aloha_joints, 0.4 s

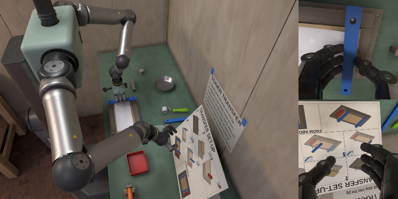R joints 86 85 -125 129 -11 -34 13, 485 -331 208, 66 14 -74, -5 99 13, 46, tips 0 -33 145, 23 31 146, 0 31 146, -23 31 146. L joints 73 22 -122 124 -65 -34 99, 266 101 77, -1 0 -100, -2 100 0, 16, tips 0 18 144, 23 -15 146, 0 -15 146, -23 -15 146. Torso joints 908. Base. Camera 283 -850 1108, 12 66 -74, 98 -20 -2
[1.276, 0.388, -2.125, 2.157, -1.137, -0.585, 1.735, 0.12, 0.000, 0.018, 0.144, 0.023, -0.015, 0.146, 0.000, -0.015, 0.146, -0.023, -0.015, 0.146, 1.505, 1.484, -2.186, 2.244, -0.191, -0.591, 0.229, 0.37, 0.000, -0.033, 0.145, 0.023, 0.031, 0.146, 0.000, 0.031, 0.146, -0.023, 0.031, 0.146, 0.908, 0.000, 0.000, 0.000]

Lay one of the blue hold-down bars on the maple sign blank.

[1.255, 0.385, -2.134, 2.136, -1.120, -0.602, 1.714, 0.01, 0.000, -0.009, 0.130, 0.023, 0.001, 0.140, 0.000, 0.001, 0.139, -0.023, 0.001, 0.139, 1.505, 1.483, -2.186, 2.244, -0.190, -0.592, 0.228, 0.37, 0.000, -0.033, 0.145, 0.023, 0.031, 0.146, 0.000, 0.031, 0.146, -0.023, 0.031, 0.146, 0.908, 0.000, 0.000, 0.000]
